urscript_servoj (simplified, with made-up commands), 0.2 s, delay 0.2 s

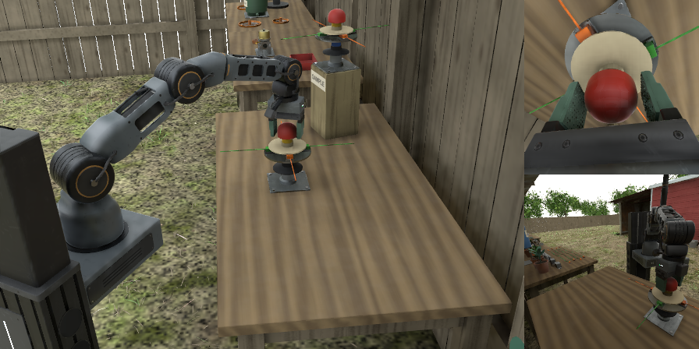R joints 24 55 50 0 75 -34, 618 -249 170, 0 -1 -100, -18 98 -1, 68. Torso joints 514. Base. Camera -745 -894 848, 77 42 -48, 45 -89 -4
servoj([0.4176, 0.9589, 0.8685, -0.0072, 1.3145, -0.5931])
rq_move(71)
set_torso([0.514])
set_base([0.000, 0.000, 0.0000])

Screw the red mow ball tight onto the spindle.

servoj([0.4175, 0.9604, 0.8650, -0.0076, 1.3187, -1.4910])
set_base([0.000, 0.000, -0.0001])
